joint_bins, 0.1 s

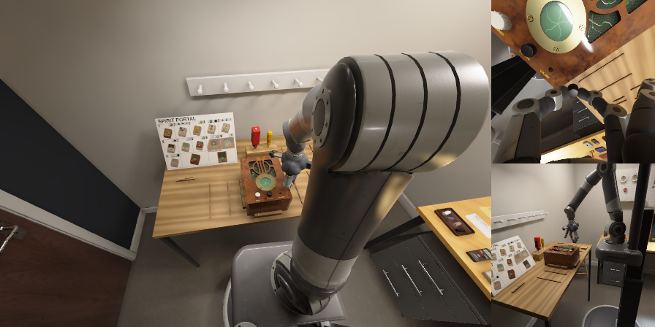R joints -26 7 -36 131 -19 52 16, 416 -92 191, -5 -13 -99, 80 -60 3, 13, tips 0 -19 174, 30 121 161, 0 17 177, -30 126 156. Torso joints 859. Base. Head -5 50. Camera 15 150 823, 63 -6 -77, -9 -100 0

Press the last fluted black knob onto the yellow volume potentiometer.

124 124 130 133 127 126 140 0 128 128 128 128 128 128 128 128 128 128 128 128 128 128 128 128 128 128
